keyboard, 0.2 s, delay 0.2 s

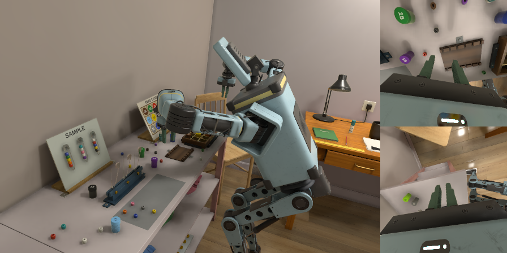R 273 495 1801, 0 100 1, 92 1 -39, 13. L -57 582 1236, 2 100 -1, 75 0 67, 42. Base. Camera 677, 3 38 93, 100 -8 0

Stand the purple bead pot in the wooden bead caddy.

L> a17 f5 s35 k2 q2 l2
